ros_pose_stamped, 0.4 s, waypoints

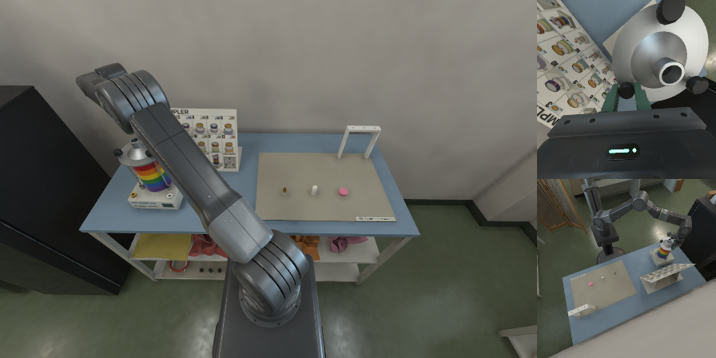R 588 502 1037, 0 1 -100, -85 52 0, 27. Base. Head 1 49. Camera -91 5 1571, 65 1 -76, 2 -100 0
pose: {position: {x: 0.5880, y: 0.5017, z: 1.0369}, orientation: {x: -0.489, y: 0.872, z: 0.003, w: 0.001}}
gripper: {position: 0.0267}
base: {forward: 0.0000, left: 0.0000, turn_left: 0.000}
head: {pan: 0.018, tilt: 0.859}

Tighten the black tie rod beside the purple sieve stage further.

pose: {position: {x: 0.5894, y: 0.5007, z: 1.0366}, orientation: {x: -0.490, y: 0.872, z: 0.001, w: 0.002}}
gripper: {position: 0.0377}
head: {pan: 0.016, tilt: 0.859}
